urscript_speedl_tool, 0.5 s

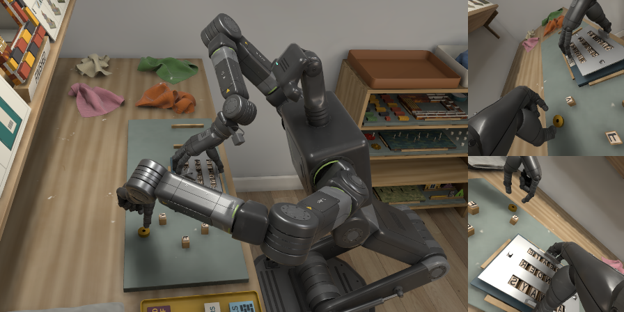R -34 828 1056, 0 100 0, -99 0 -16, 96, tips 8 -18 119, 22 104 123, 4 104 122, -14 103 119, -28 114 95. L -158 812 849, 0 100 0, 43 0 -90, 21, tips 15 -22 124, 15 -71 126, 6 -44 74, -10 -40 66, -22 -39 60. Base. Camera 894, 5 58 81, 100 -8 0

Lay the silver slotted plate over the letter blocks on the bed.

speedl(in_tool([0.000, 0.000, 0.010, 0.00, 0.00, 0.00]), a=5) # right
rq_move(9) # right
set_thumb([0.000, 0.000, 0.000]) # right
set_index([0.000, 0.003, -0.001]) # right
set_middle([0.000, 0.002, -0.001]) # right
set_ring([0.000, 0.002, -0.001]) # right
set_little([0.000, 0.000, 0.000]) # right
speedl(in_tool([0.000, 0.000, 0.000, 0.00, 0.00, 0.00]), a=5) # left
rq_move(199) # left
set_thumb([0.000, 0.000, 0.000]) # left
set_index([0.000, 0.000, 0.000]) # left
set_middle([0.000, 0.000, 0.000]) # left
set_ring([0.000, 0.000, 0.000]) # left
set_little([0.000, 0.000, 0.000]) # left
set_base([0.000, 0.000, 0.000])
